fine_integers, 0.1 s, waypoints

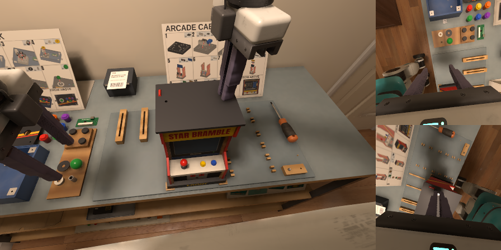R 399 -129 296, -1 0 -100, -98 -18 1, 8. L 329 230 228, 0 0 -100, 100 -4 0, 70. Base. Head -8 54. Camera 142 -10 547, 58 -8 -81, -14 -99 0
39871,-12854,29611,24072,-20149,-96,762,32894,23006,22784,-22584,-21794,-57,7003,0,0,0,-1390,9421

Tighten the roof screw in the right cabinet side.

39914,-12856,29696,22070,-22335,-104,969,32955,23021,22749,-22618,-21822,121,7003,4,-16,7,-1492,9398
